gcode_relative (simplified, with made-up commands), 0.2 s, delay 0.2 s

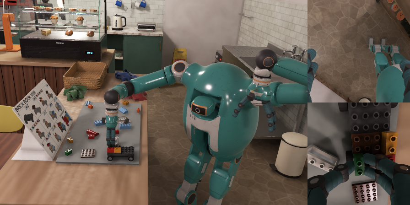R 504 -260 70, 6 5 -100, 70 71 8, 9, tips 0 -13 145, 12 13 146, -12 14 146. L 285 319 340, 0 0 -100, 0 -100 0, 126, tips 0 75 145, 12 -74 147, -12 -74 147. Base. Camera 1262 704 807, -68 -62 -39, -69 72 5

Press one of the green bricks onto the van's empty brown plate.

T1 G91 G1 X-0.4 Y0.0 Z5.3 A0.0 B0.0 C0.0 S8.9
T1 M100 (thumb) 0.0 -17.1 7.1
T1 M100 (index) 0.0 14.2 5.1
T1 M100 (middle) 0.0 14.2 5.1
